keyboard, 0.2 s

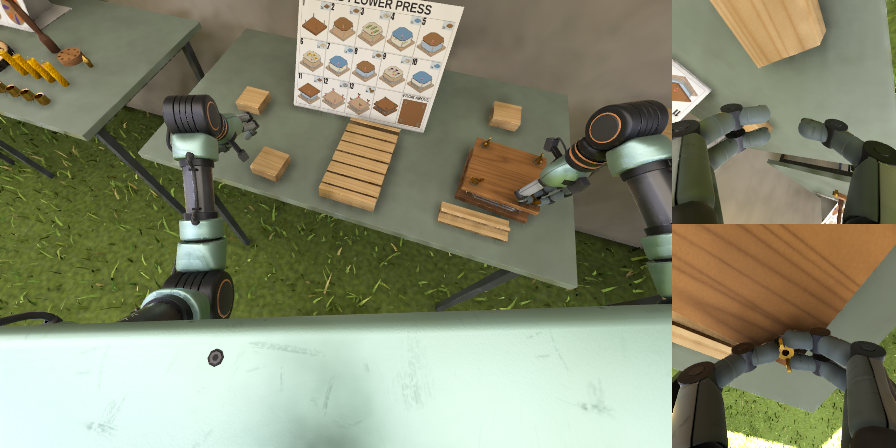R 464 552 337, 0 100 0, 99 0 17, 4, tips 0 -12 129, 12 7 130, -12 11 130. L -251 527 511, -1 82 58, -80 34 -50, 24, tips 0 22 129, 12 -20 131, -12 -20 130. Base. Camera 613, 0 89 45, 100 0 0

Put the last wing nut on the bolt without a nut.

R> d1 e25 x4
